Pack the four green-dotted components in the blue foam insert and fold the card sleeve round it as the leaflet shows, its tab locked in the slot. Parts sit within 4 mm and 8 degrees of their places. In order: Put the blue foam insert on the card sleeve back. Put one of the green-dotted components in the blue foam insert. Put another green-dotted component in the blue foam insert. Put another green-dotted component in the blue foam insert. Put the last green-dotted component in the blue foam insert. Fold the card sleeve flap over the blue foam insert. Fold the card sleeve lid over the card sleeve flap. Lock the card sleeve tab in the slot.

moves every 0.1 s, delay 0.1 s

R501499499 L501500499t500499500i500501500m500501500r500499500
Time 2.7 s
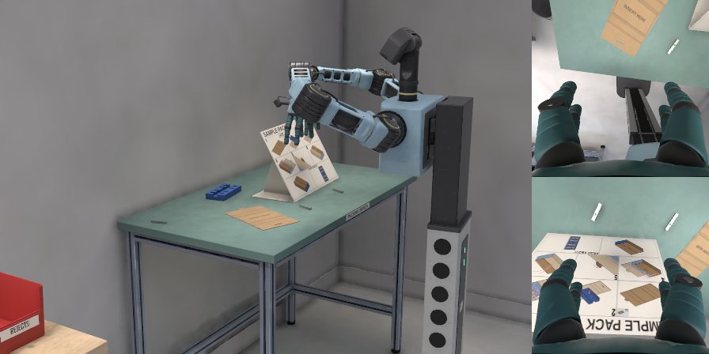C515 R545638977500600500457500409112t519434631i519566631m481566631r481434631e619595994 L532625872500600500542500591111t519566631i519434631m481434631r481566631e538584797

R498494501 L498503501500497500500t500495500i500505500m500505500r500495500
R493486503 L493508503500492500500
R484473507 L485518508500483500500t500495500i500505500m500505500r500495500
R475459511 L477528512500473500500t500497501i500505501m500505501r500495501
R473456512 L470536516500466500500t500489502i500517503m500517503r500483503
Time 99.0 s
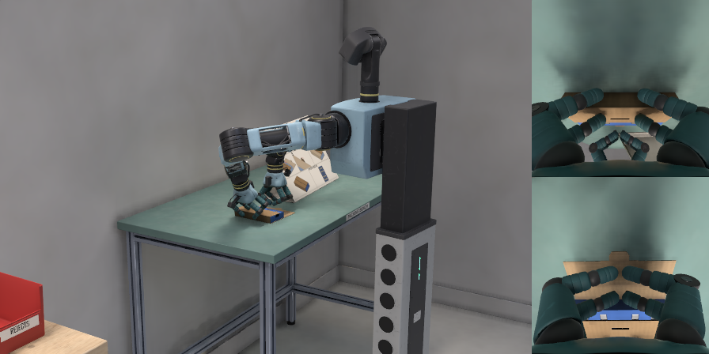C515 R512700921500600500580500440003t519490609i519510609m481510609r481491609e575629963 L491700894525590535420499560037t519527611i519473611m481474610r481526610e481617807

R507515512496500502500
R504513507 Lm500493505
R501510503 Lr500505502
R500506502
Lm500492505
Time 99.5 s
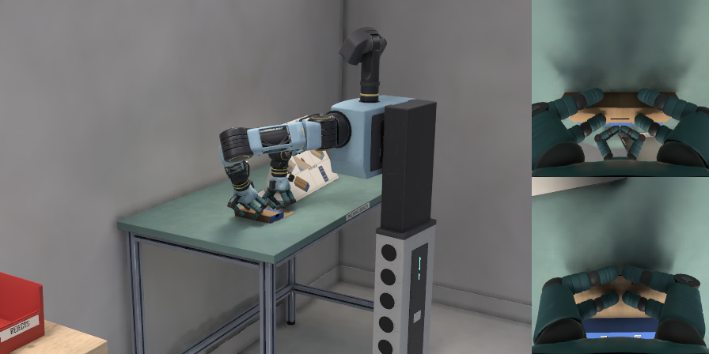C515 R515706926497600496580500440003t519490609i519510609m481510609r481491609e580632967 L491700894525590535420499560037t519527611i519473611m481474610r481526610e481617807

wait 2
R498502499t500500501
R497501497
R495501495 Lm500492506
R495501495501500500500m500500501
R497501496502499498500 Lm500491506
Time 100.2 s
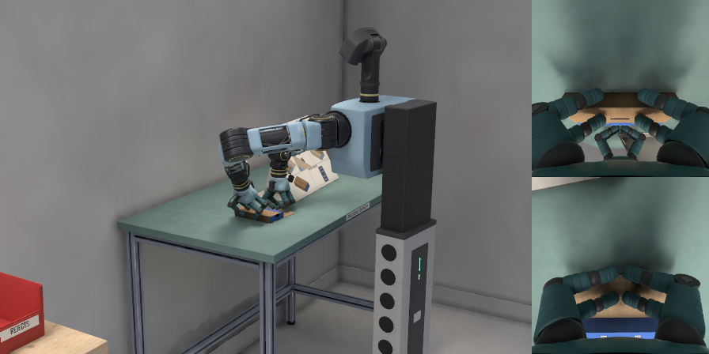C515 R514706925497600496580500440003t519491609i519509609m481510609r481491609e579632966 L491700894525590535420499560037t519527611i519473611m481474610r481526610e481617807

R497500496504499497500r500499501
R497499496507500494500
R496499496509500493500 Lr500506503
R496498495508500494500
R495497494
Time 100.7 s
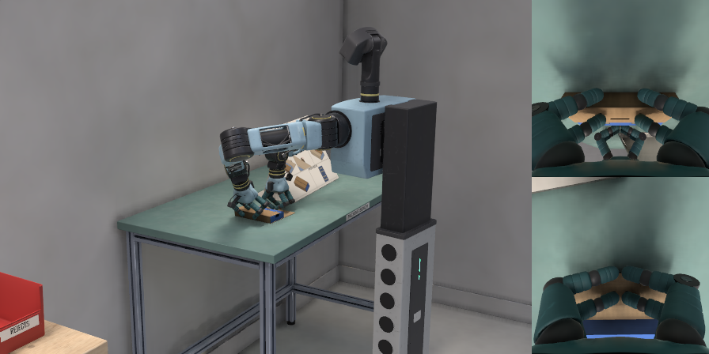C515 R514705925503600503580500440003t519491609i519509609m481509609r481491609e575631962 L491700894525590535420499560037t519527611i519473611m481474610r481526610e481617807

R494496492501500500500r500499501
R492495490497500503500t500499501 Lm500490507
R490497487494500504500r500501500
R489501487493500504500
R491504488495500503500
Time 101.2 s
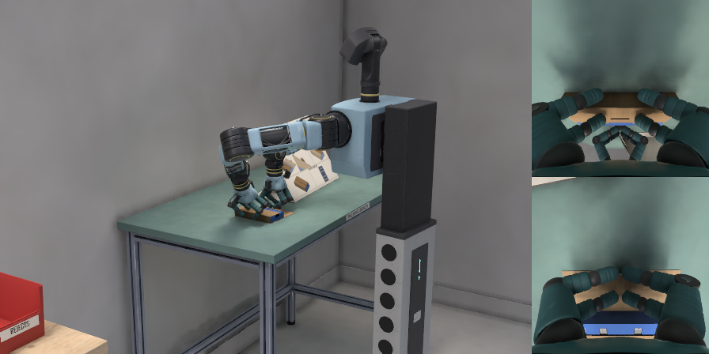C515 R512703923502600504580501440002t519491609i519509608m481510610r481490610e573630960 L491700894525590535420499559037t519527611i519473611m481474610r481526610e481617807

R493504491i500500501
R494504493
R495503496
R497503498
hold
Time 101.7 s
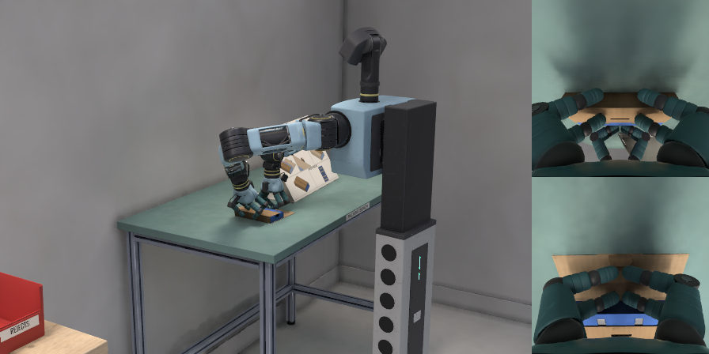C515 R509704919500600500580500440003t519490610i519510609m481510610r481491609e572631958 L491700894525590535420500560037t519527611i519473611m481474610r481526610e481617807

Lm500489508
Rt500500499 Lr500506504
hold
hold
Lr500507504
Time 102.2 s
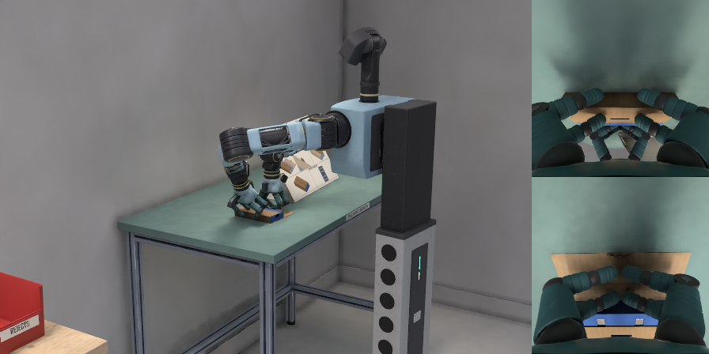C515 R509704918500600500580500440003t519490609i519510609m481510610r481491609e572631958 L491700894525590535420500560037t519527611i519473611m481474610r481526610e481617807

hold
R499501502
R498502502 Lm500488508
hold
R499501501
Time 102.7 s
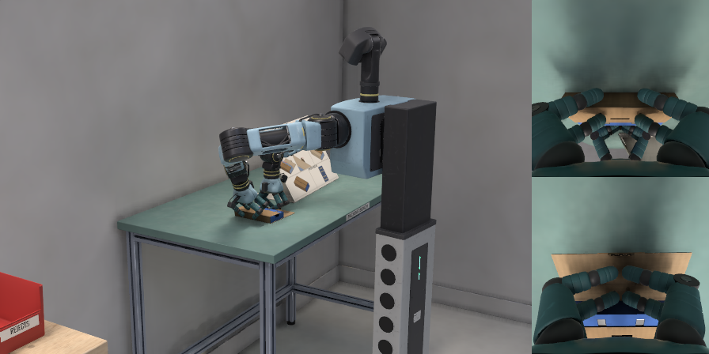C515 R509705918500600500580500440003t519490609i519510609m481510610r481491609e572631958 L491700894525590535420500560037t519527611i519473611m481474610r481526610e481617807

hold
hold
R500495501t500490501i500511500m500511500r500489500
R500490502t500483502i500517501m500517501r500483501
R501487503r500484501
R502489504
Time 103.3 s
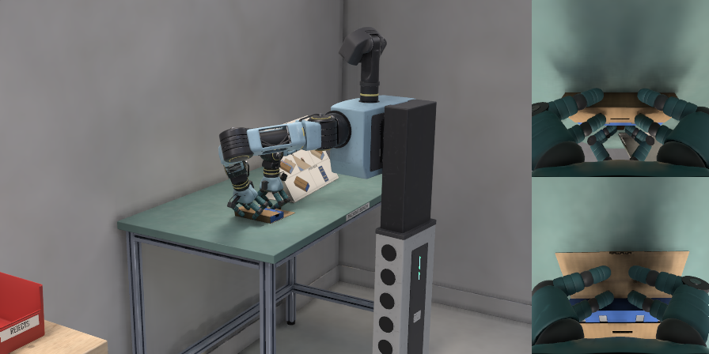C515 R509703918500600500580500440019t519482610i519517610m481517610r481484610e572631958 L491700894525590535420500560037t519527611i519473611m481474610r481526610e481617807

R504492506t500497500
R505496508 Lm500487509
R504498506
Lr500508505
hold
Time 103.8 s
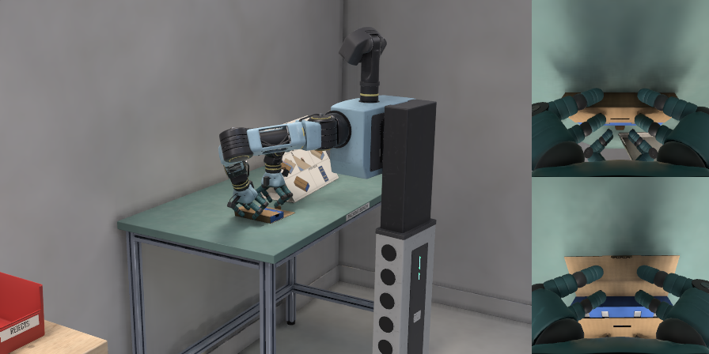C515 R510700920500600500580500440037t519474611i519526611m481526611r481474611e573629961 L491700894525590535420500560037t519527611i519473611m481474610r481526610e481617807

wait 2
R507500509
R514501517
R519503525
R519506526
R515511522 Lm500486509
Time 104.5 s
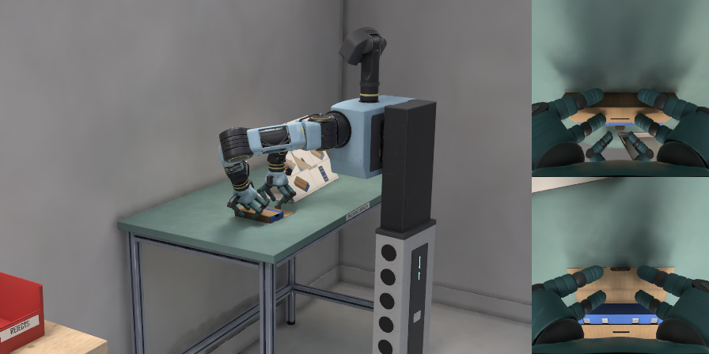C515 R513699924499600500580501440037t519474611i519526611m481526611r481474611e577629965 L491700894526590535420500560037t519527611i519473611m481474610r481526611e481617807

R510516516
R505516509
R502513503
R499507499
R497503497
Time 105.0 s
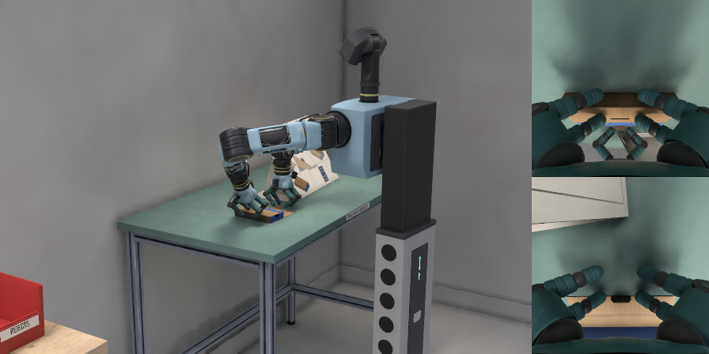C515 R519705931500600500580500440037t519474611i519526611m481526611r481474611e582630969 L491700894525590535420500560037t519527611i519473611m481474610r481526611e481617807

R496502496
R496501496
R497500498
R497498498
R497494498 Lr500509505
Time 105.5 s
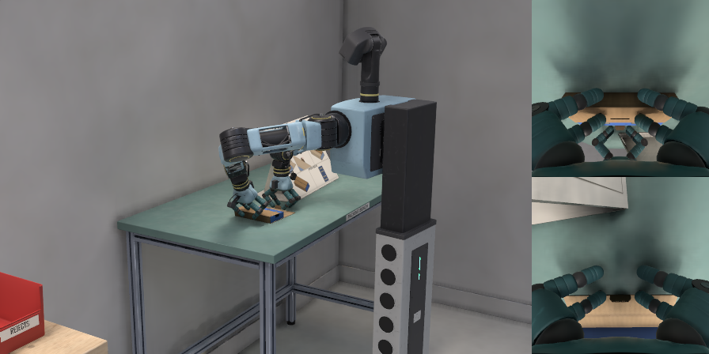C515 R518705930500600500580500440036t519474610i519526610m481526610r481474610e581631968 L491700894525590535420500560037t519527611i519473611m481474610r481526611e481617807

R497491498
R497488497
R496487496
R495486495m500501501r500499501
R494485494
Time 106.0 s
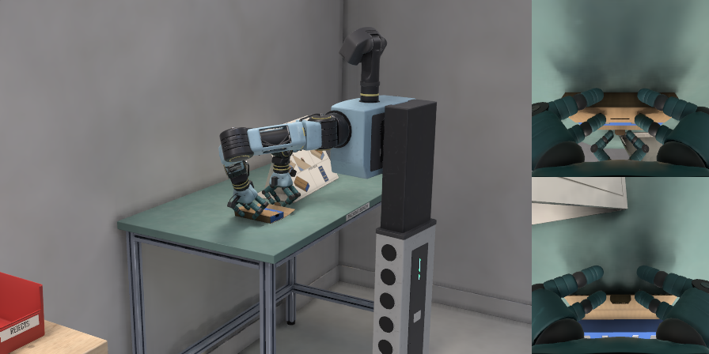C515 R518702930500600500580500441036t519474611i519526610m481526610r481474610e581629968 L491700894525590535420500560037t519527611i519473611m481474610r481526611e481617807

R493485492
R493485491
R493488491
R494492493
R499498500
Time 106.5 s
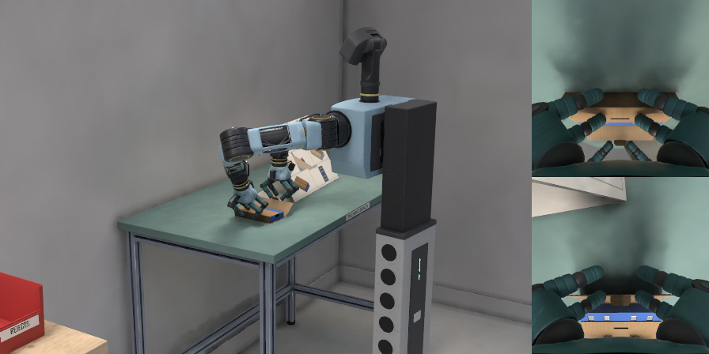C515 R516695927500600500580500441036t519474611i519526610m481526611r481474611e579626968 L491700894525590535420500560037t519527611i519473611m481474610r481526611e481617807

R504506507
R509518513
R511526516
R508529513m500500499
R504526507r500501499
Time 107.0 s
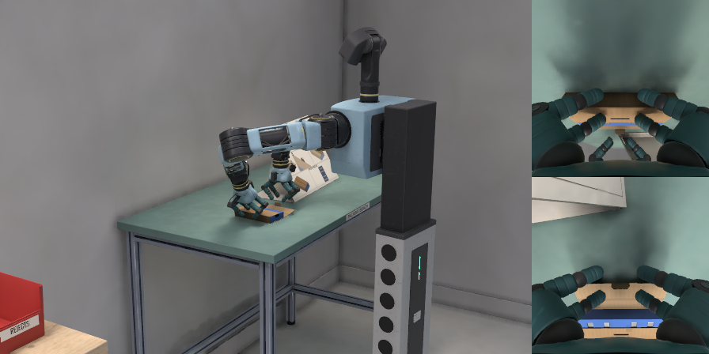C515 R518699930500600500580500440036t519474611i519526610m481527611r481473611e581628969 L491700894525590535420500560037t519527611i519473611m481474610r481526611e481617807

R499516500
R497508496499500501500
R496500495494500504500 Lm500485509
R496495496489500508500 Lr500509506
R497492497485500511500
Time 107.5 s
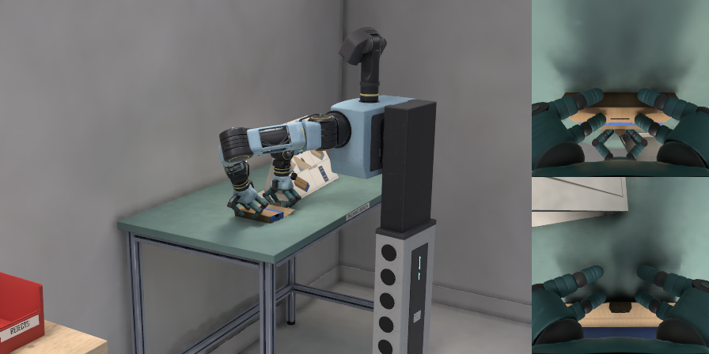C515 R518705930498600498580500440036t519474611i519526610m481526610r481474610e583631969 L491700894525590535420500560037t519527611i519473611m481474610r481526611e481617807

R496491496483500513500
R495491495482500513500
R494490494482500513500m500501501r500499501 Lr500510505
R493488492484500512500
R491487490488500509500 Lm500485508
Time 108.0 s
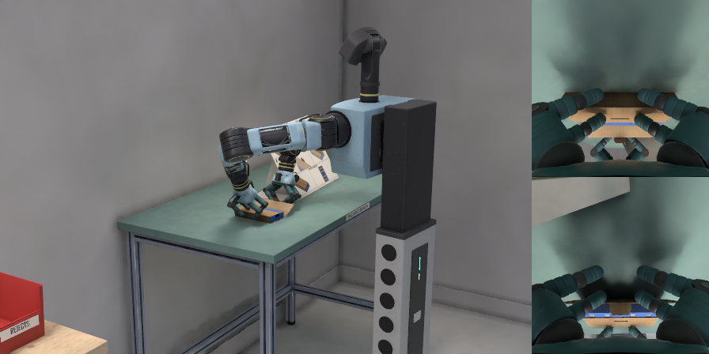C515 R516701927481595474580500440036t519474611i519526610m481526610r481474610e594634975 L491700894525590535420500560037t519527611i519473611m481474611r481526611e481617807

R490485488493500505500 L501514500
R488485485
R486486482
R484489481e482493493 Lr500511505
R484493480e481496491
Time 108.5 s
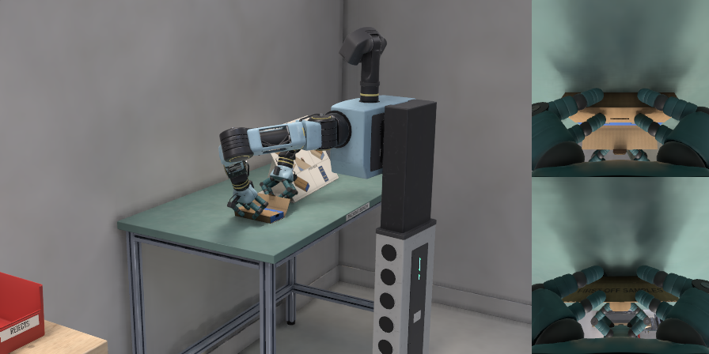C515 R512694921473589464580500440036t519474611i519526610m481527611r481473611e594635975 L491700894525590535420500560037t519527611i519473611m481474611r481526611e481617807

R484497480r500500499e481498489
R486502482
R487506485 L502513501
R490509488 L504510503
R491510489m500500499 L506506506
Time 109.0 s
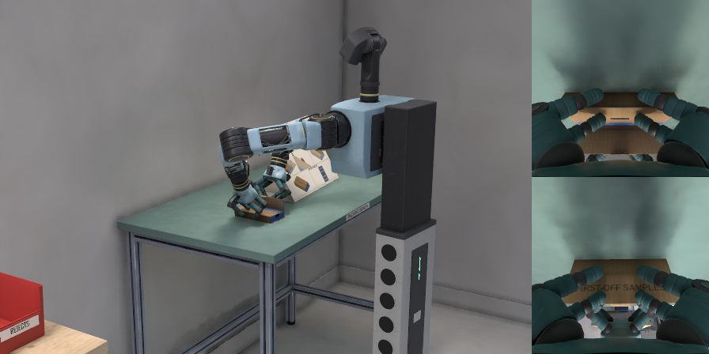C515 R505693913473589464580500441036t519474611i519526610m481526611r481474610e586634970 L491700894525590535420500560037t519527611i519473611m481474611r481526611e481617807

R492509490 L508504509
R494508492m500501500 L508504509r500510504
R496505494500500501500m500501501r500499501 L507505507
R497503495 L506505506m500489505r500507502
Rr500498502 Lm500491504r500506501
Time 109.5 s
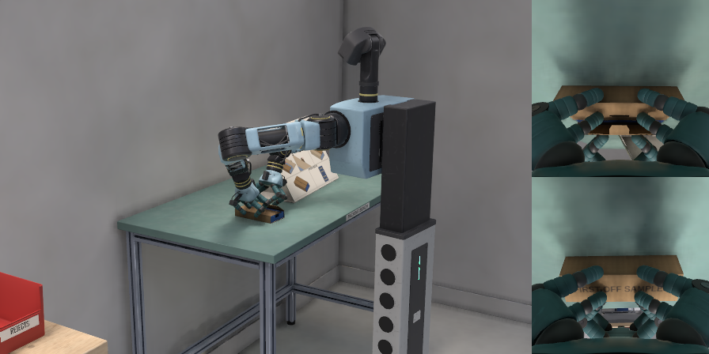C515 R502696909473589464580500441036t519474611i519526610m481525610r481475610e582636967 L493699896525591534420500559037t519527611i519473611m481470614r481530614e480616809

L503506502m500492503r500505500
R501502500m500502502 L500507498t500499499i500501499m500495503r500503501
L498507494t500496498i500506497m500506499r500494498
L497507494t500493496i500511495m500512495r500488495
Lt500493497i500511495m500515493r500485493
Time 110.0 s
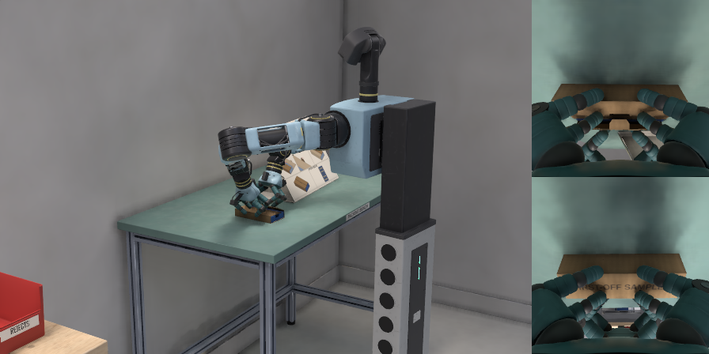C515 R501697908473589463580500441036t519474611i519526610m481526610r481474611e582636966 L493699897525591534420500559035t519526610i519475610m481469614r481530614e480617809

R500502500 Lt500503502i500496502m500502498r500499498
Lm500497500r500505500
Rr500498501 Li500491504m500492502r500509502
Lm500493502r500508502
Lt500501500m500493502r500507502
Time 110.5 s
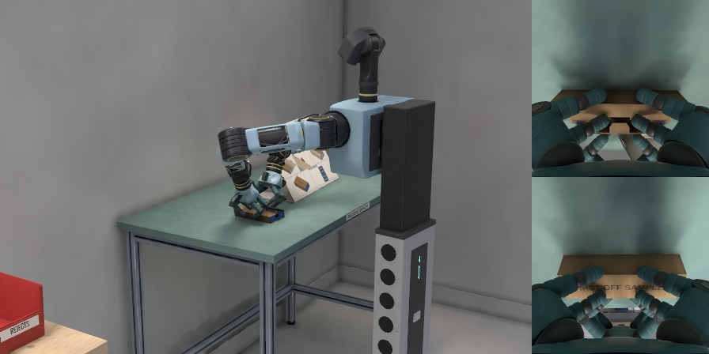C515 R501697908473589463580500441036t519474611i519526610m481527611r481474611e582636966 L493700896525591534420500559034t519526611i519476610m481478609r481523609e481617809

Lm500493502r500506502
Lr500506502
Rr500499501 Lm500494503
Lr500507503
Lm500493503
hold
R501502500 L500502498m500493503r500507503
R501503500
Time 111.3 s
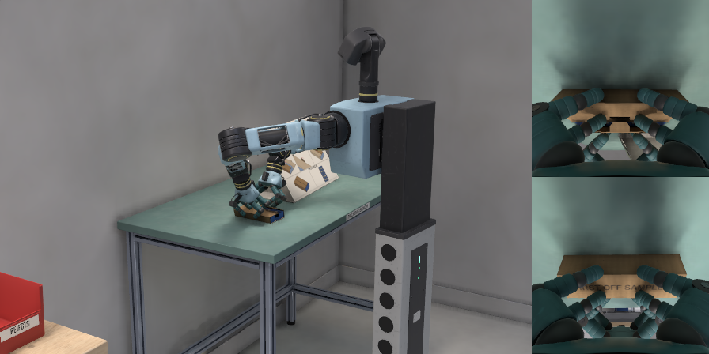C515 R501697908473589463580500441036t519474611i519526610m481527611r481473611e582636966 L492700896525591534420500559036t519527611i519474611m481475610r481526610e481617808

R501505500 Lm500493503r500507503
R501506500r500499500 Lm500493503
R501506500 L501503501
R501505501 L502503502
R502505501 L503503503
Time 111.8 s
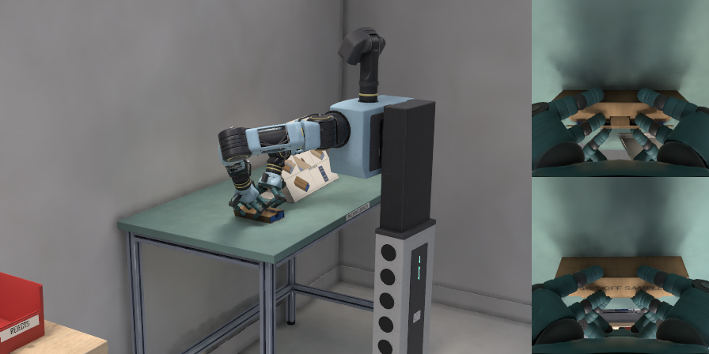C515 R501698908473589463580500441036t519474611i519526610m481527611r481473611e582637966 L492700895525591534419500559036t519527611i519474611m481473611r481527611e481617808

L503503503
hold
Ri500501501
Lr500505501
hold
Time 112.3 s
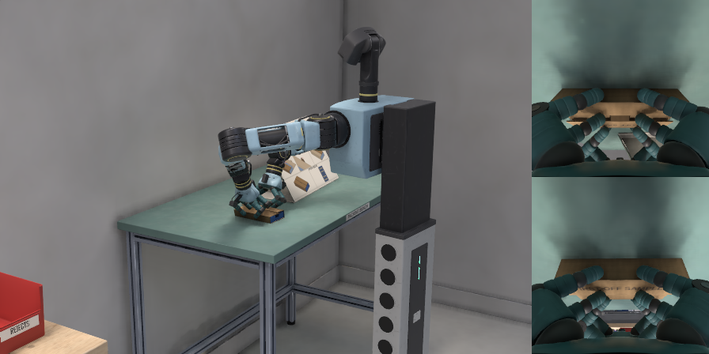C515 R501699908473589464580500441036t519474610i519526610m481527611r481473611e582637966 L493700896525591534419500559036t519527611i519474611m481473611r481527611e481617809

R501502500
L502504502
R502502501m500501500 L504504504m500495502
L505504505
R502502502r500499500 L504504505r500504501
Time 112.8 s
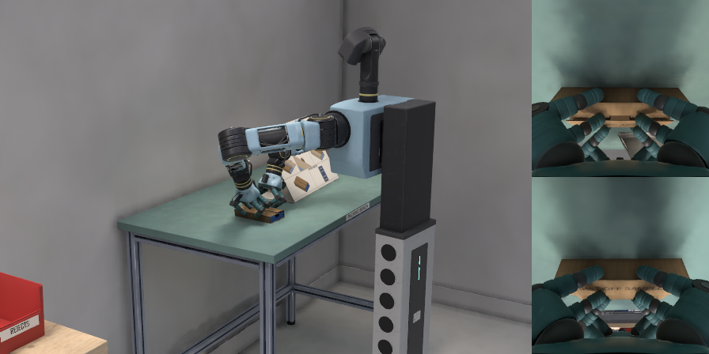C515 R501699908473589464580500441036t519474611i519526610m481527611r481473611e582637966 L493700896525591534419500559036t519527611i519474611m481473611r481527611e481617809

Ri500501501r500500499
R502503501r500500499 L503503503
R502504501r500499500 Lr500504500
R502506501r500499500 L503501502m500495501
R501507501
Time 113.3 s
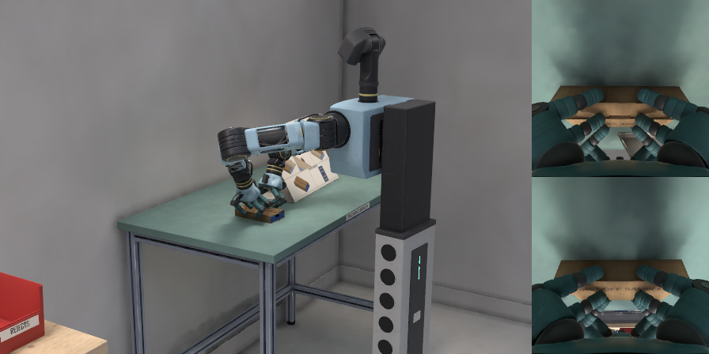C515 R502699908473589464581500441036t519474611i519526611m481526610r481474610e582637966 L494700897525591534419500559036t519527611i519474611m481473611r481527611e480617810

R501508500
Rm500502501r500499501
R501508501i500502501 Lm500496501
Li500499500r500503500
Rm500502502
Rt500499501
Ri500502502
R502504501r500498502 L501498500
R503497502m500503503 L500494498
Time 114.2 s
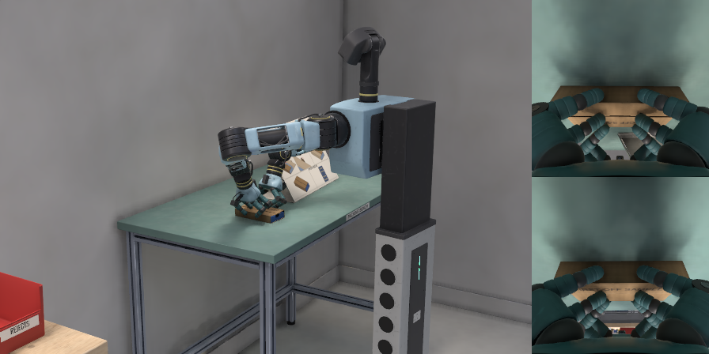C515 R502700909473589463580500441036t519474610i519526610m481526610r481474610e582638966 L494700897524591534419500559036t519527611i519474610m481473611r481527611e480617810

R506490506502500498500 L496488493498500501500t500499500r500502500
R510482512505500496500i500501500 L492482488496500503500m500499499r500500499
R515475518509500494500i500499499m500500499r500500499 L488477481493500506500m500501499
R520471524513500491500m500498498r500501499 L484474476489500508500
R522470528515500489500t500500499 L481473473486500510500t500501500
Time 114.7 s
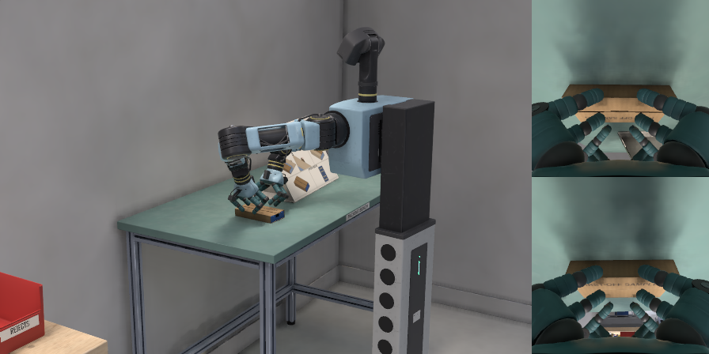C515 R504695912476592468580500441038t519473611i519527612m481528613r481473612e583634968 L491695893522593530419500559036t519526611i519474611m481473611r481526611e481614806

R523470530516500488500 L480472472485500511500
R521473528515500488500 L482474474485500510500e502485496
R519477523513500490500 L485478478487500509500
R514484516509500493500 L490485485491500506500
R508492509 L495492492
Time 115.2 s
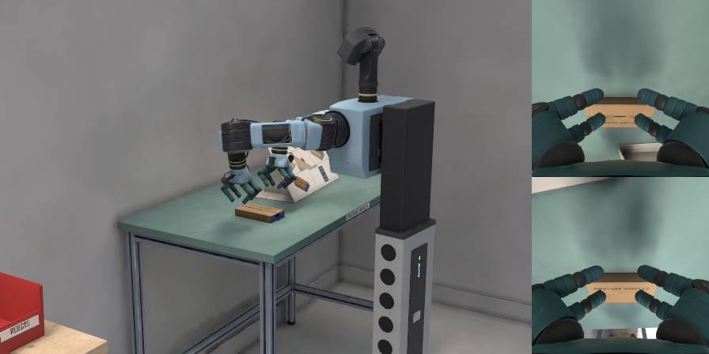C515 R513683924491599489580501440037t519474610i519527611m481526611r481473611e583622972 L482683882508599511419499559037t519527611i519474611m481473611r481526610e483609802

R504497504502500498500 L499497497497500502500
hold
hold
hold
hold
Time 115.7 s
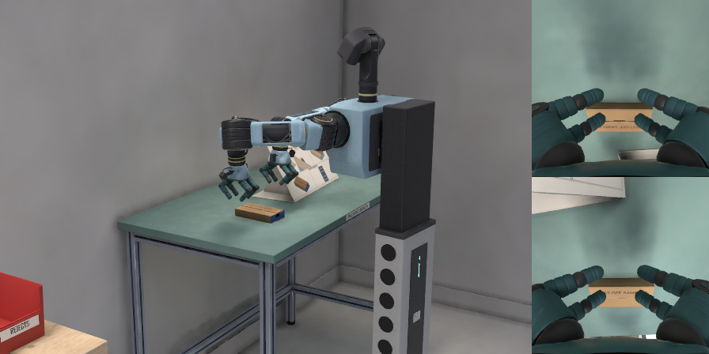C515 R515681927495600493580500440037t519474610i519527611m481526611r481473611e583620972 L480682879504600506419500559037t519527611i519474611m481473611r481526610e483608802

hold
R501500500
R502500500
R503499499
hold
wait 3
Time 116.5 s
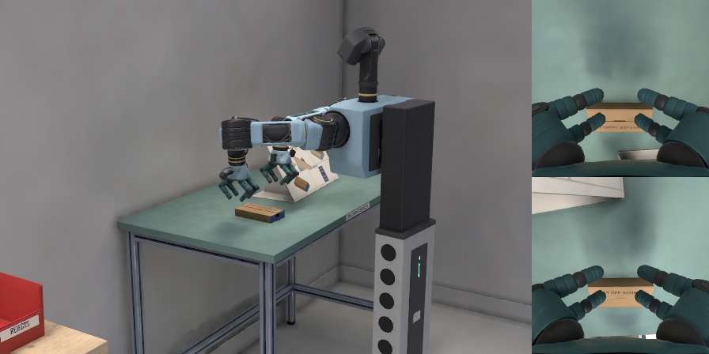C515 R515681926495600493580500440037t519474610i519527611m481526611r481473611e583620972 L480682879504600506419500559037t519527611i519474611m481473611r481526610e483608802

hold
hold
hold
hold
hold
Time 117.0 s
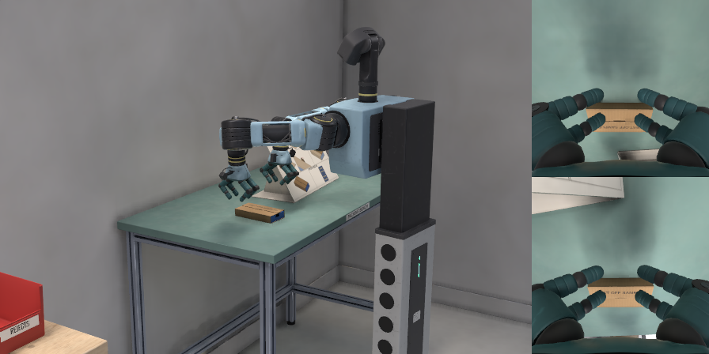C515 R515681926495600493580500440037t519474610i519527611m481526611r481473611e583620972 L480682879504600506419500559037t519527611i519474611m481473611r481526610e483608802

hold
